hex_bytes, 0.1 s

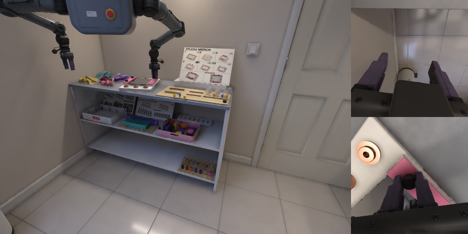R -188 355 1576, 0 100 0, 76 0 -65, 25. L -850 248 1394, 0 100 0, 86 0 -52, 76. Base. Camera 1239, 0 44 90, 100 -1 0

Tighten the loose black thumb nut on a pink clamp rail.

8008008008017FFA9DFFF8008008008008008002FD800800800
